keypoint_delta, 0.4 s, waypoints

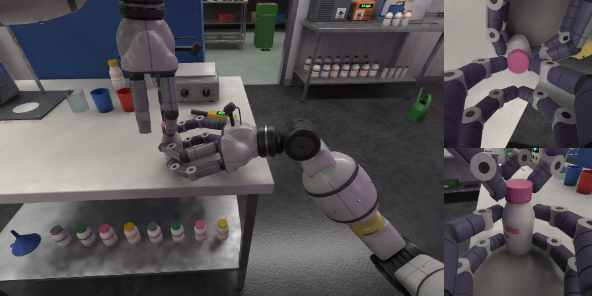R -134 384 484, -97 21 16, 16 0 99, 46, tips 30 -35 233, 29 36 234, -29 37 234, -29 -36 233. L -167 298 476, -8 100 -2, 33 1 -94, 32, tips 29 29 234, 29 -29 234, -29 -9 230, -29 10 230. Camera 437, 0 62 78, 100 0 0

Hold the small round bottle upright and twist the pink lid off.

R500501500502500516497500486t500524491i500465487m500464486r500534487 L511500490528499521494500453t500475490i500538484m500526486r500474487
